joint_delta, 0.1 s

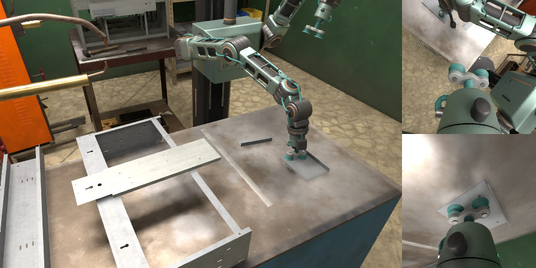R joints 110 -10 10 45 14 -52 20, 757 -116 798, 21 0 -98, 33 94 7, 0. L joints 153 7 38 71 17 -80 131, 544 54 1161, -1 -37 -93, -89 -42 18, 40. Torso joints 504. Camera 1335 -775 1492, -73 35 -58, 43 90 0

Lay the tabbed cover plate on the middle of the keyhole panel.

R512501502508501501500500 L501500500501500500500500
